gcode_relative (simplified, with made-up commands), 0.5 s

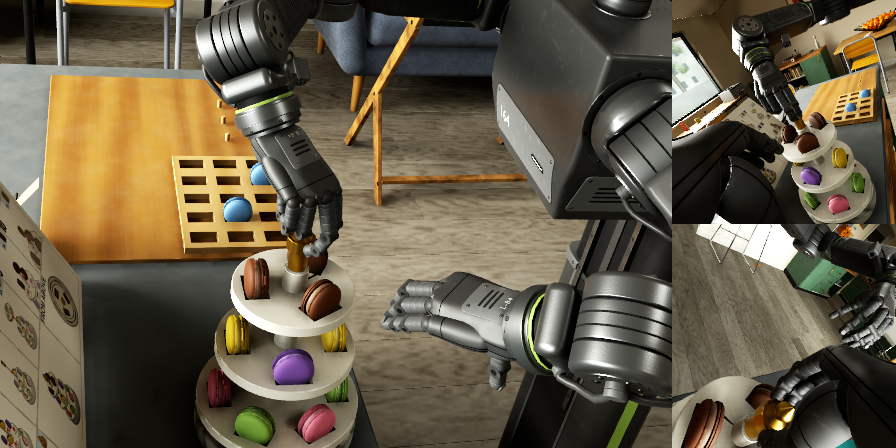R 434 190 272, 0 0 -100, -60 80 1, 24, tips 13 19 105, 20 56 106, 6 56 106, -8 34 55, -18 33 50. L 336 376 298, -3 -36 -93, -66 71 -25, 81, tips 13 10 103, 18 -89 104, 3 -90 105, -11 -90 102, -24 -88 86. Base. Camera 616 906 804, -24 -79 -57, -97 19 14

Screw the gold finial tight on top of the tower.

T1 G91 G1 X0.3 Y-0.1 Z-0.1 A-0.3 B0.0 C-19.8 S7.5
T1 M100 (thumb) 0.1 8.0 -2.9
T1 M100 (index) -0.3 -5.7 -1.4
T1 M100 (middle) -0.6 -5.6 -1.8
T1 M100 (ring) 0.0 0.0 -3.3
T1 M100 (little) 1.0 1.0 -2.6
T2 G91 G1 X0.0 Y-0.3 Z0.1
